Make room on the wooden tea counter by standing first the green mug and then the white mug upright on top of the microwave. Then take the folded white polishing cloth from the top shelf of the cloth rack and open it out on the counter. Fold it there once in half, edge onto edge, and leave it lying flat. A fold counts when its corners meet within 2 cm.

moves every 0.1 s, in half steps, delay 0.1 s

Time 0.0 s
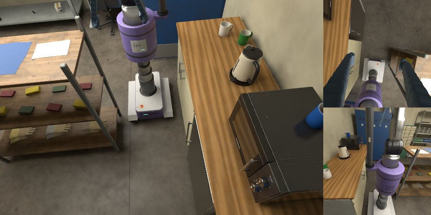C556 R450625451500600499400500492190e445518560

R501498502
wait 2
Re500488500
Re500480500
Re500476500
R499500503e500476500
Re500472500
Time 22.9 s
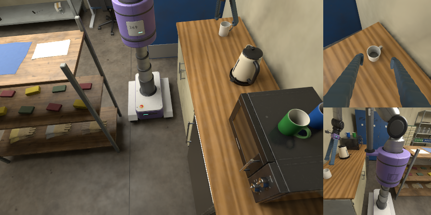C556 R615717593528588537580500439117e546523564

R497520536
R498508520
R499502507
hold
hold
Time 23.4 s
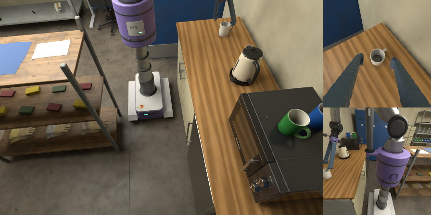C556 R614720598528589537580500440117e549525567

hold
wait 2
R499498498
hold
hold
R500498500
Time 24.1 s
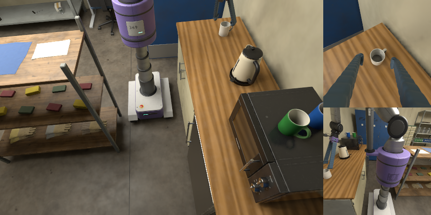C556 R614720598528588537580500441117e549525567

hold
R500500500
R502508504
R506518508
R509536516
R512552523
R517560525
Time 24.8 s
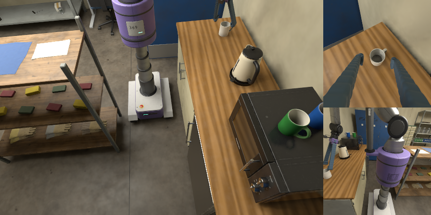C556 R616727600527589537580500441117e555532568

R520560526
R517558525
R516550522
R511536517
R506522510
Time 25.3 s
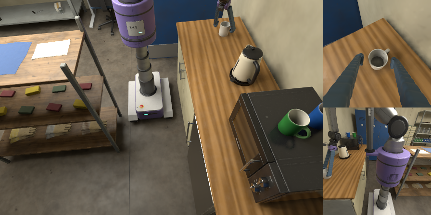C556 R620743607527589538581500441117e565545572

R504508505
hold
hold
R498496501502500499460
R500498500502500499460
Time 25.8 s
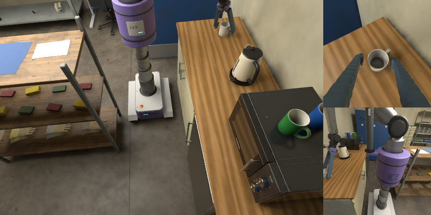C556 R621745608528588538580500441117e565547572

R500498500500500500460
R500498500500500500460
R499498503500500500490
R500498500500500500490
R500498500498500501490
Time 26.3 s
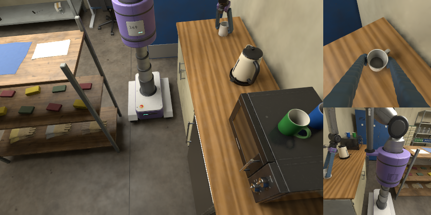C556 R621745608528588538580500441082e566547571

hold
hold
hold
hold
R501486497
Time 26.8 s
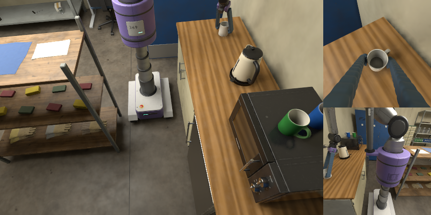C556 R621745608528588538580500441082e566547572

R500472496
R501448491500502500500
R499426483
R500406468500504500500
R501396454500504500500
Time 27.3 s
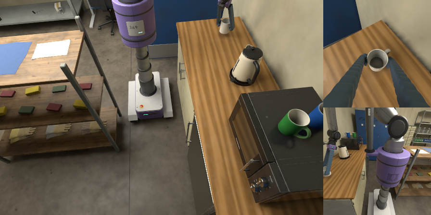C556 R621733604528588537579500439082e557534570

R503396438500508500500
R503402423501512502500
R504412410501514502500
R504422401500514500500
R504426399500514500500
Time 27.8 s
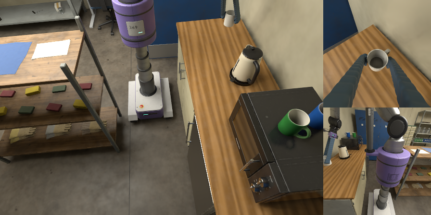C556 R622707584532588534573500432082e539517561

R504426399500514500500
R505428396498514501500
R505430396497514499500
R504436394497516499500
R504438390498516501500
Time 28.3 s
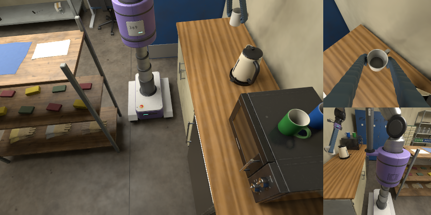C556 R623688556536588530563500423082e525508551

R503446388498514501500
R506452385498516501500
R506456383497520499500
R506460383497526499500
R505466381497528499500
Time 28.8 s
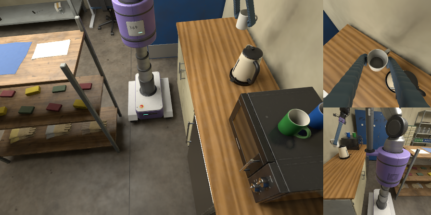C556 R624675524540588525550501414082e516507540

R505472381497528499500
R506478378497528499500
R506482378497528499500
R506488378496528502500
R506492378496528502500
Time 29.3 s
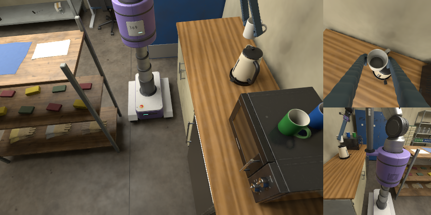C556 R625669490545588514526501404082e513510530

R506490378497528499500
R503490377497528497500
R503492377497528497500
R506492378496528500500
R506492378496528500500
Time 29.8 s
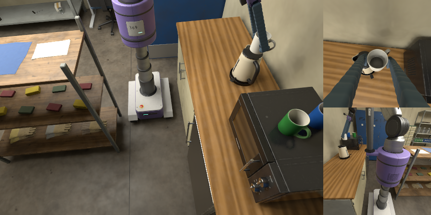C556 R626668456547588502501502400082e513517518

R506490378496528500500
R506490378497528499500
R506492378497528499500
R508492378495528498500
R505490377495528498500
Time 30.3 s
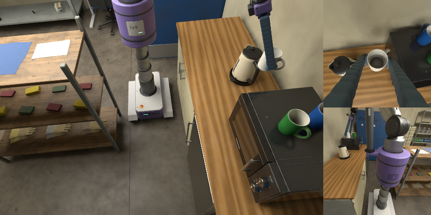C556 R627667422544589490476502403082e516530506

R504488379495526498500
R507492380497526497500
R508502393497526497500
R506512409495522498500
R506520430495512498500
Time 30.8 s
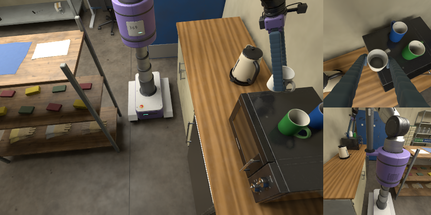C556 R628667390541589480454501411082e520549493

R504526446
R502526462
R502518478
R500504496
hold
